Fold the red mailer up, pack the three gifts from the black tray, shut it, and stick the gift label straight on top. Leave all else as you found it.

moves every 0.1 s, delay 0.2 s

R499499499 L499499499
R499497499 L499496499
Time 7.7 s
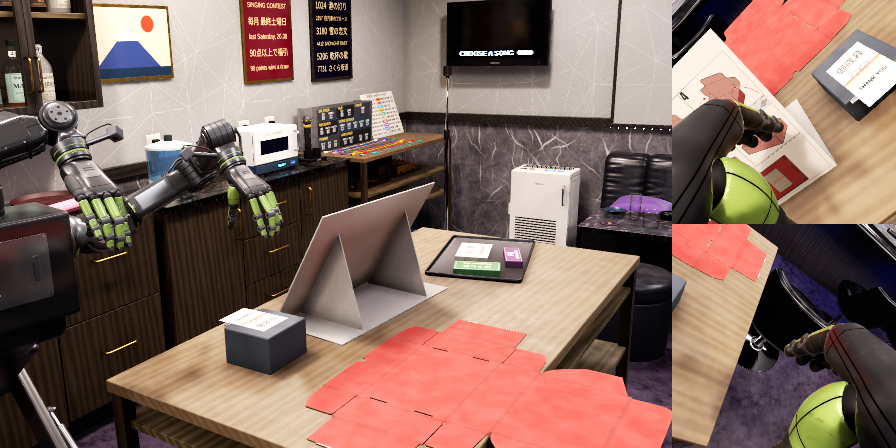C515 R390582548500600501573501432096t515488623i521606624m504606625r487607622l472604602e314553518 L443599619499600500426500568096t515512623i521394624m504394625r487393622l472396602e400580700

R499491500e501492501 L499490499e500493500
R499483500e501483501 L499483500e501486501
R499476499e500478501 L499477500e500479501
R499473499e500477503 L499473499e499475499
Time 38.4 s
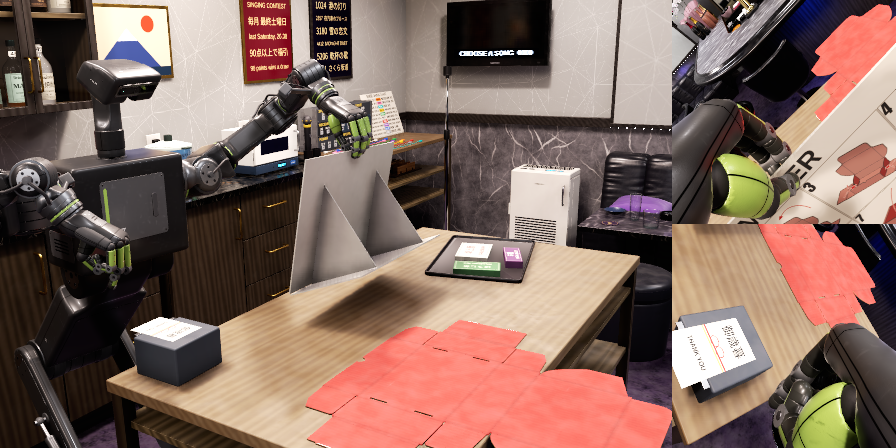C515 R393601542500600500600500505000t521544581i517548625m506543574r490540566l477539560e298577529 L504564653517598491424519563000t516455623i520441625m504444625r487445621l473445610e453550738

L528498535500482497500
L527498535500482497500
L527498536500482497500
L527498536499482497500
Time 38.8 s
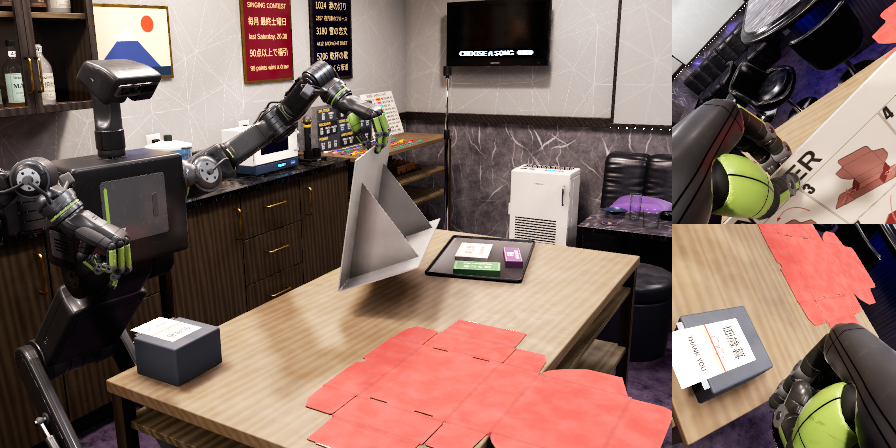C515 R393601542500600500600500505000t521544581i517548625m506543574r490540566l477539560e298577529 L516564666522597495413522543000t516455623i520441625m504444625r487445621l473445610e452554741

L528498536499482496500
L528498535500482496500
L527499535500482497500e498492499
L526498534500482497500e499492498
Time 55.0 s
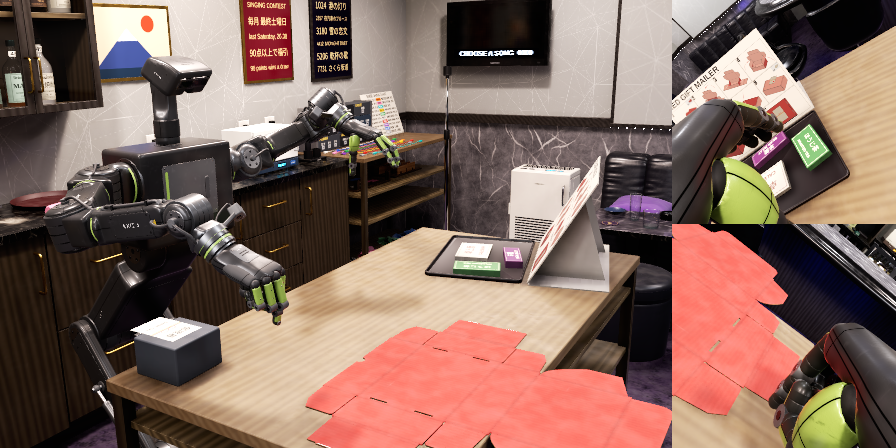C515 R469611517522597498586479454000t521544581i517548625m506543574r490540566l477539560e370581567 L515581698519597488409522536096t515512623i521394624m504394625r487393622l473397603e476562788

B516468531
B513474525
B509480519
B506487513
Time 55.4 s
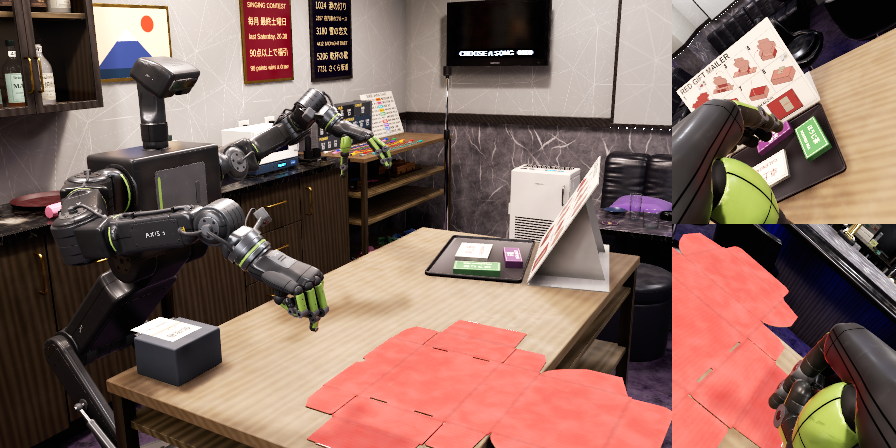C515 R483611510522597500591479464000t521544581i517548625m506543574r490540566l477539560e381581547 L510581695520597490406522526096t515512623i521394624m504394625r487393622l473397603e460562780

B503494507
hold
hold
hold
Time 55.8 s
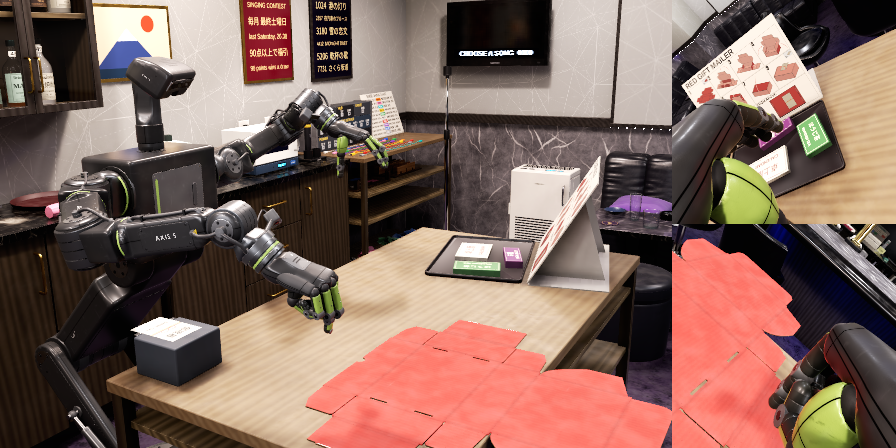C515 R488611509522597501592479467000t521544581i517548625m506543574r490540566l477539560e385581541 L509581694521597491405522523096t515512623i521394624m504394625r487393622l473397603e455562776

hold
hold
hold
hold
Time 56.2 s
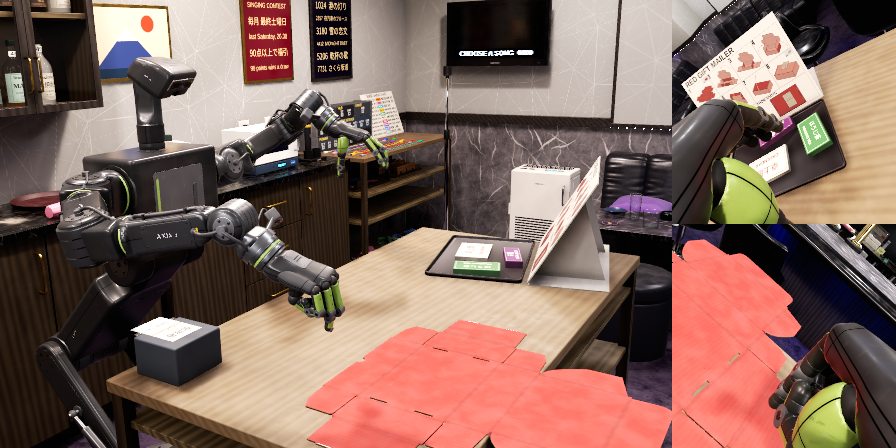C515 R488611509522597501592479467000t521544581i517548625m506543574r490540566l477539560e385581541 L509582695520597491405522523096t515512623i521394624m504394625r487393622l473397603e455562776

hold
Li500502501
Lt507496501i500498500m500499500
Lt537474501i502486494m500491499r500496499l499498499
Lt558443487i503477487m500478495r498486494l497494496
Lt552418467i505469479m501461482r497475487l492487490
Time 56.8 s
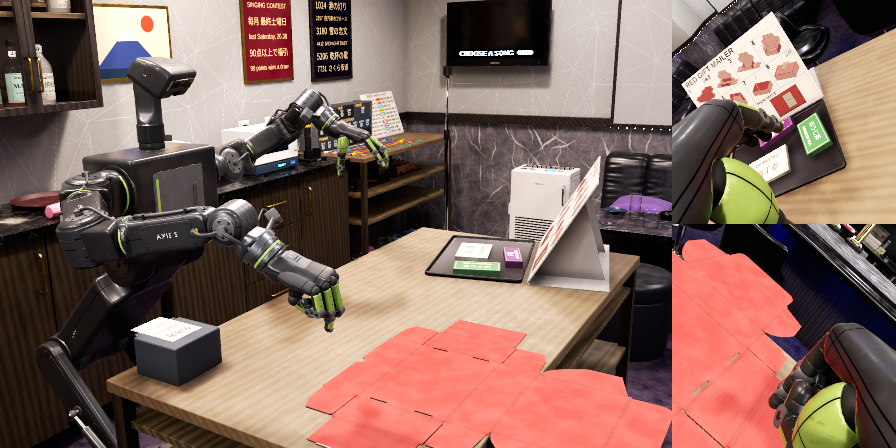C515 R488611509522597501592479467000t521544581i517548625m506543574r490540566l477539560e385581541 L509581695521597491405522523096t516511623i521394624m504394625r487393622l473397603e455562776

Lt512411453i504472476m501464479r496471481l490485487
Lt483434462i503483484r497481487l491486487
Lt481467480i501496495m500493493r498490491
Lt489491495i499501501m500501501r499494495
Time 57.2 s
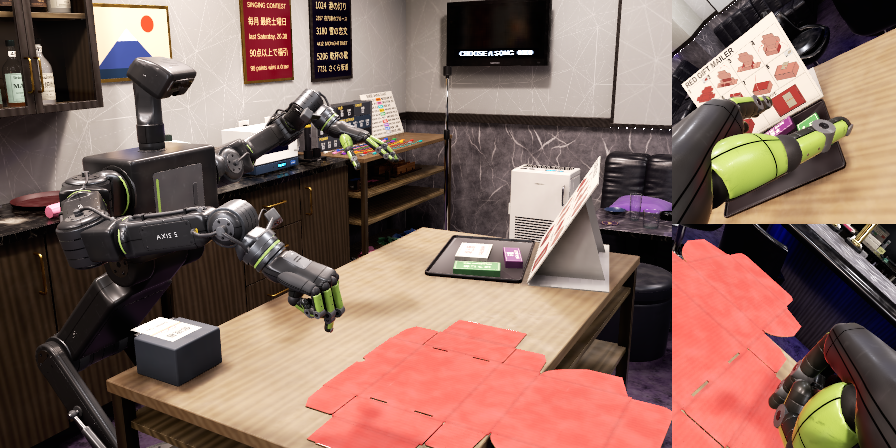C515 R488611509522597501592479467000t521544581i517548625m506543574r490540566l477539560e385581541 L509582695520597491405522522056t580432596i525365606m504356611r485369610l466388597e455562776

Lt497508507i493523517m499528518r500507505l499500499
Lt492522512i491556525m499573517r502552519l501522512
Lt482535511i493578519m501599482r506593497l510562506
Lt470544500i497561506m503577454r507588459l515575478
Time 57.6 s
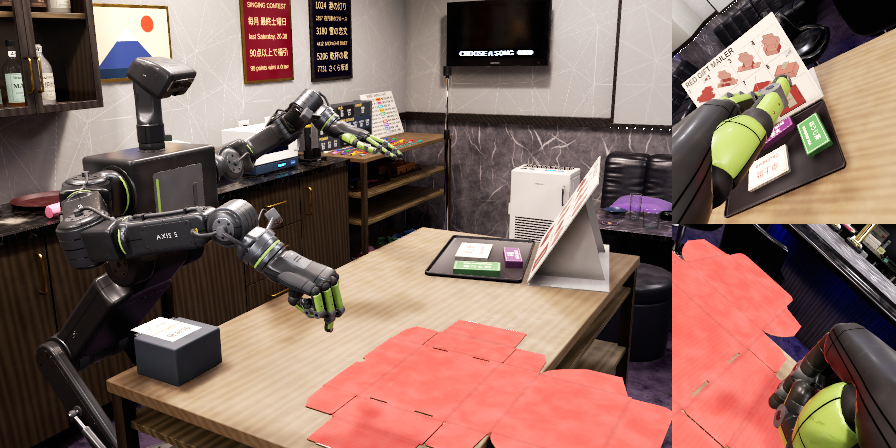C515 R488611509522597501592479467000t521544581i517548625m506543574r490540566l477539560e385581541 L509582695521597491405522522024t559400578i524367608m504355609r483359602l462382591e455562776

Lt472536494m502536454r505550448l513555459
Lt480524493r502512466
Lt492509497i500507498
Lt497502498i501507498m500500498r500500497l501500494
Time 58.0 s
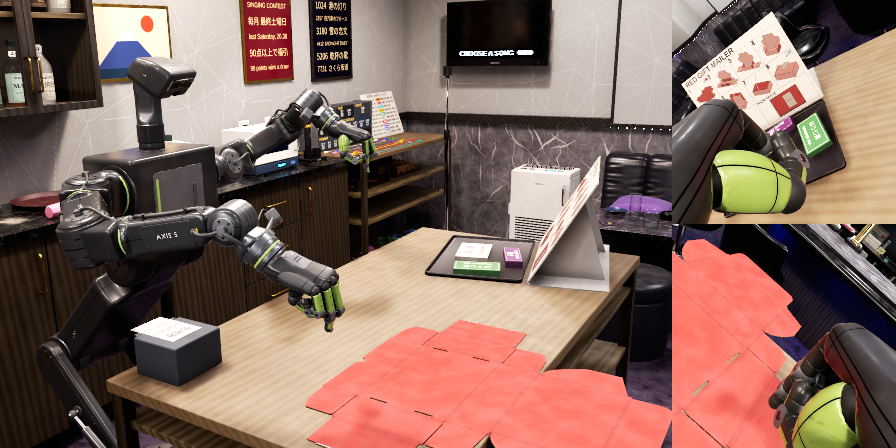C515 R488611509522597501592479467000t521544581i517548625m506543574r490540566l477539560e385581541 L509581695521597491405522522000t532445585i517445627m506455581r490460577l474459578e455562776

Lt498502498l500499496
L502499501499500500500t498502499r500500499
L507500502497500500500
L512501503495500500500l500500499
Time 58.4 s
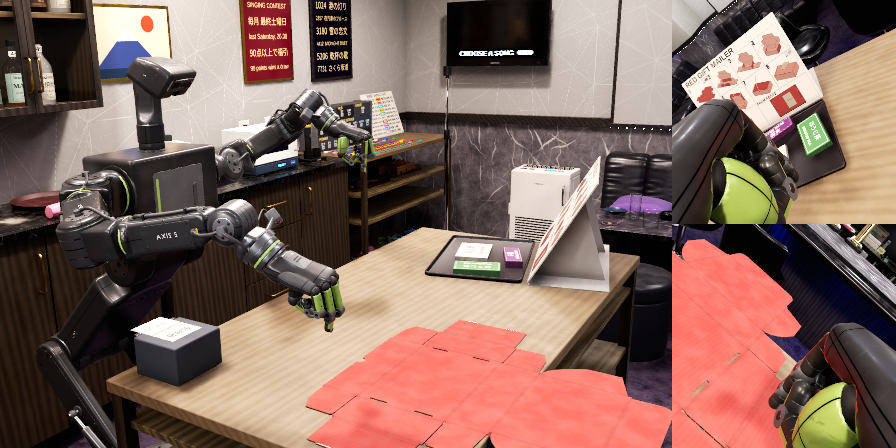C515 R488611509522597501592479467000t521544581i517548625m506543574r490540566l477539560e385581541 L509582695521597491405522523000t523454581i517451625m506457574r490460567l478462561e455562776

L516502504494500501500
L521503505492499501500
L525506504491499501500
L529510503491500501500e510529496
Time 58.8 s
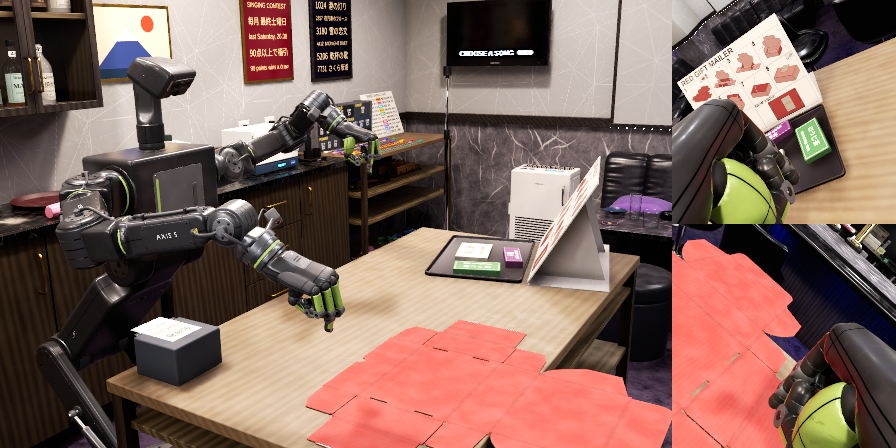C515 R488611509522597501592479467000t521544581i517548625m506543574r490540566l477539560e385581541 L514582696519597484405523521000t521456581i517452625m506456574r490460566l478461560e457569776

L532515500491501501500e515535491
L535521496491501502500e518541486
L536525490491502502500e520540481
L536530483492503502500e521541475
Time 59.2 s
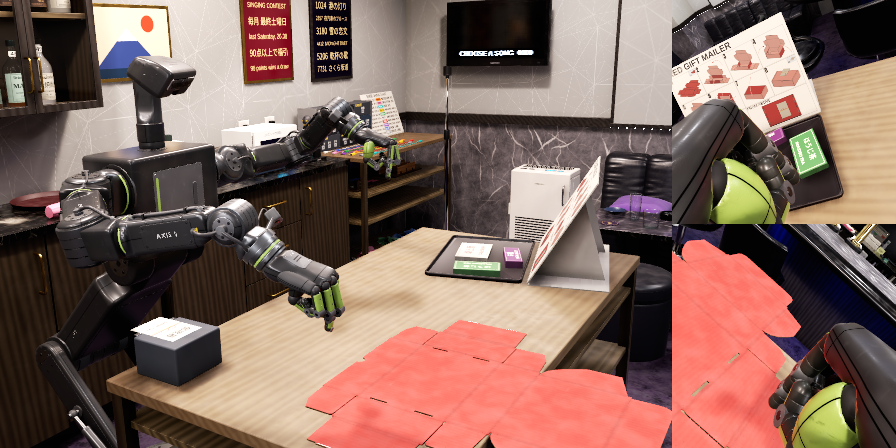C515 R488610509523597501592479467000t521544581i517548625m506543574r490540566l477539560e385581541 L527586696517594471404522518000t521456581i517452625m506456574r490460566l478461560e462582774

L534534474493504501500e522540469
L532537464495506501500
L528539454497507501500
L523537445499508500500
